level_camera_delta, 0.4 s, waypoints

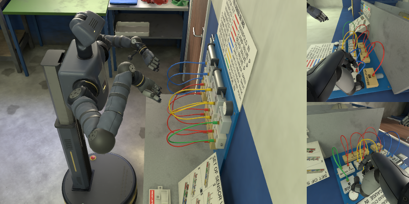R 50 927 984, 81 43 -40, -1 69 72, 10, tips 17 29 107, 17 65 108, 7 43 74, -10 40 66, -22 39 59. L 55 1143 1513, 81 57 -12, 3 17 98, 10, tips 17 -29 106, 17 -65 108, 6 -44 74, -10 -40 66, -21 -38 60. Base. Camera 2197, 1 68 73, 100 -1 0

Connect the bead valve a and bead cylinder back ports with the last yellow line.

R492497500500500501501t500500500i500500500m500500500l500500500 L490501500500500501500t500500501i500500500m500500500r500500500l500500500 B500500500
